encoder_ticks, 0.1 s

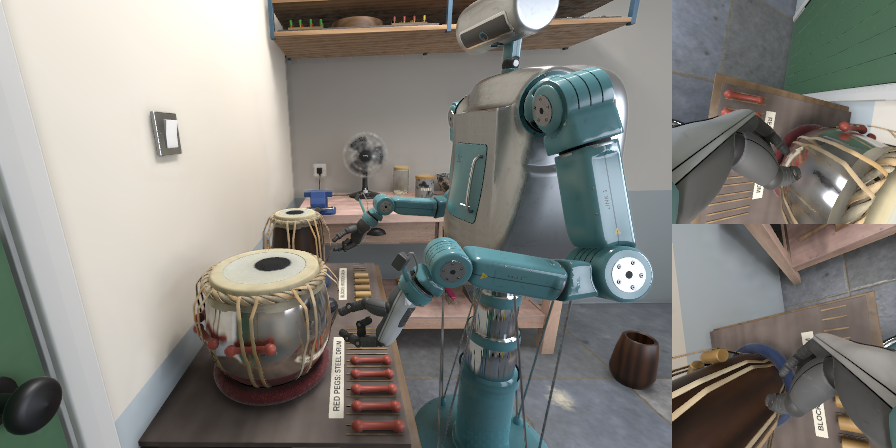R joints -7 13 -4 108 10 -55 149, 466 -256 137, 87 41 -26, -5 -46 -89, 19, tips 15 24 124, 15 71 126, 6 44 74. L joints -12 17 8 115 25 -58 138, 445 307 176, 86 -45 -23, 1 -44 90, 12, tips 15 -28 125, 15 -66 126, 7 -43 74. Torso joints 426. Base. Camera 449 854 526, 1 -96 -27, -100 -1 -3
1972,2195,2006,3272,2160,1423,3741,19,15,24,124,15,71,126,6,44,74,1914,2238,2136,3358,2330,1385,3620,12,15,-28,125,15,-66,126,7,-43,74,426,0,0,2048

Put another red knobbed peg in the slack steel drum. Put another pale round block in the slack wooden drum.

1972,2206,1971,3313,2098,1322,3716,19,15,24,124,15,70,126,6,44,75,1909,2248,2098,3406,2245,1300,3616,11,15,-28,125,15,-66,126,6,-43,73,426,0,0,2048
